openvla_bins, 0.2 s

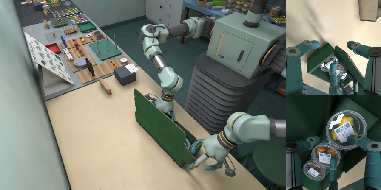R 86 130 887, -16 79 60, 77 -28 58, 70, tips 0 -43 146, 38 21 144, -37 21 145. L 212 259 668, -40 69 61, -71 18 -68, 71, tips 0 43 145, 38 -22 145, -38 -22 146. Base. Camera 805, -2 -70 -72

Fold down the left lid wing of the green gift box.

128 128 128 128 128 128 126 128 128 128 128 128 128 128 128 128 128 128 128 128 128 128 126 128 128 128 128 128 128 128 128 128 128 128 128
